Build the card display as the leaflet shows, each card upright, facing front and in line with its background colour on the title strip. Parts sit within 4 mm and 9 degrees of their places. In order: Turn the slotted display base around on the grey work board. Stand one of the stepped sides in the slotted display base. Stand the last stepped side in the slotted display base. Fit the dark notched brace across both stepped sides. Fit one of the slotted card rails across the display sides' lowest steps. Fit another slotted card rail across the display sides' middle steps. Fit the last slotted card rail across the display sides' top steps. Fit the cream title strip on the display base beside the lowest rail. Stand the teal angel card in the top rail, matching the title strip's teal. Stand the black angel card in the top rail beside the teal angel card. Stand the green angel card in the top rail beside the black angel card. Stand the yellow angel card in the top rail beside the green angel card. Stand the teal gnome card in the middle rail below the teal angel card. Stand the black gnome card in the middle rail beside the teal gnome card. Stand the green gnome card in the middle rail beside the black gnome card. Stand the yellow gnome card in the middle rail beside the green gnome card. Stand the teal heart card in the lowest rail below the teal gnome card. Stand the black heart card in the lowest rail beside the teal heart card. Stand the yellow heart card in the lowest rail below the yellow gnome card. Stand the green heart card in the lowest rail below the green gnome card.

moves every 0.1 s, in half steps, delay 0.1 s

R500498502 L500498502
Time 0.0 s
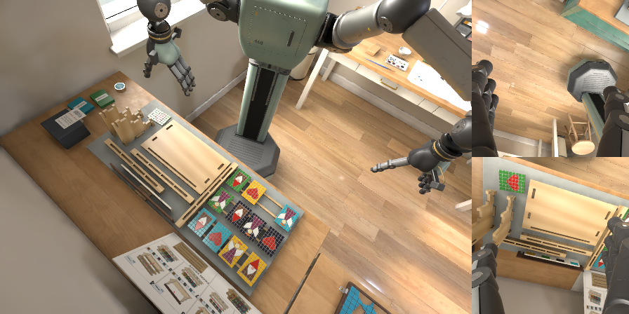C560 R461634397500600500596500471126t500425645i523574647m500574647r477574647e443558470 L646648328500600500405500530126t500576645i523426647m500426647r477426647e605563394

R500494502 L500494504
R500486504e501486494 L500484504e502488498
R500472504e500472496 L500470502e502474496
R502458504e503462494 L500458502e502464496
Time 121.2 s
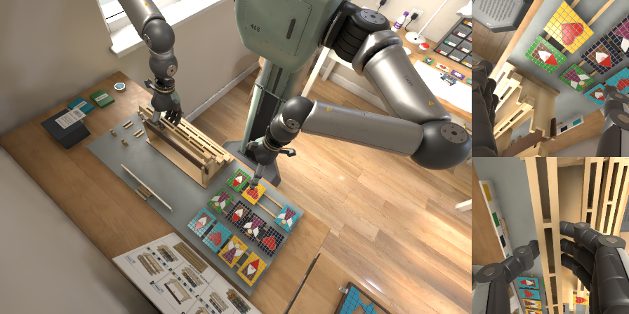C560 R458669379490599487560517578018t500481644i523516646m500517646r477517647e421569440 L535675345482598502494501400126t500576645i523426647m500426647r477426647e613587315

R510514501
hold
R500500502
hold
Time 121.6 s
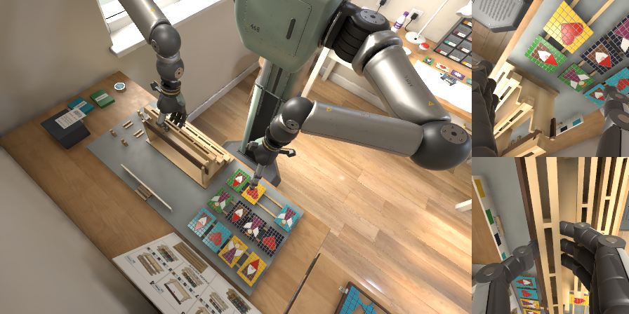C560 R460671379490599486561517578018t500481644i523516646m500517646r477517647e422571438 L535675345482598502494501400126t500576645i523426647m500426647r477426647e613587315

hold
R502504502500498498500
R502510502502498496500
R502510502
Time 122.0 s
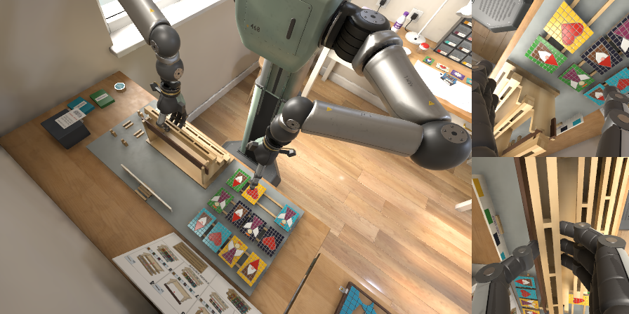C560 R460672379491599486560516578018t500481644i523516646m500517646r477517647e422571438 L535675345482598502494501400126t500576645i523426647m500426647r477426647e613587315

R502506502
hold
R502502502
R502506502
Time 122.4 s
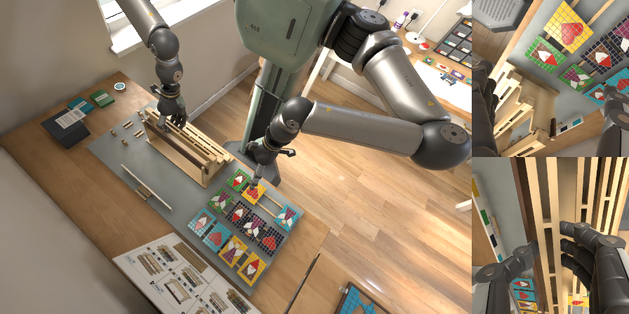C560 R460674379492599487560515578018t500481644i523516646m500517646r477517647e422573438 L535675345482598502494501400126t500576645i523426647m500426647r477426647e613587315

R500508502
R500504502
hold
hold
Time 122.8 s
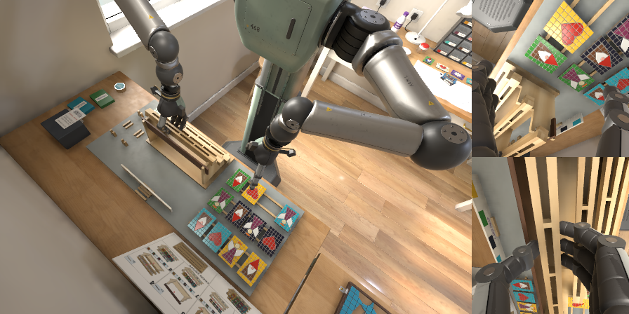C560 R460675379492599487560515578018t500481644i523516646m500517646r477517647e422574437 L535675345482598502494501400126t500576645i523426647m500426647r477426647e613587315

R502500502
R502502502
R504502504
R503500506500500498500
R502502504504500496500
